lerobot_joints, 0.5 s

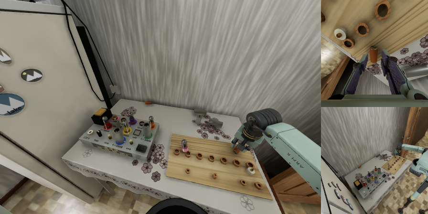R joints 87 94 -83 116 -97 86 -120, 668 -247 69, 24 -14 -96, 51 86 0, 35. Torso joints 576. Base. Head 20 38. Camera 237 30 568, 74 27 -62, 34 -94 0
{"j1.pos": 87.1, "j2.pos": 93.8, "j3.pos": -83.0, "j4.pos": 115.8, "j5.pos": -97.3, "j6.pos": 86.3, "j7.pos": -120.5, "grip.pos": 29, "t1.pos": 576.2, "forward.pos": 0.0, "left.pos": 0.0, "turn_left.pos": 0.0, "pan.pos": 20.1, "tilt.pos": 38.0}

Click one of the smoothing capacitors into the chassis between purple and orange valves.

{"j1.pos": 87.4, "j2.pos": 93.1, "j3.pos": -84.2, "j4.pos": 116.1, "j5.pos": -98.3, "j6.pos": 85.6, "j7.pos": -120.4, "grip.pos": 29, "t1.pos": 576.0, "forward.pos": -0.1, "left.pos": 0.1, "turn_left.pos": 0.0, "pan.pos": 20.1, "tilt.pos": 38.0}
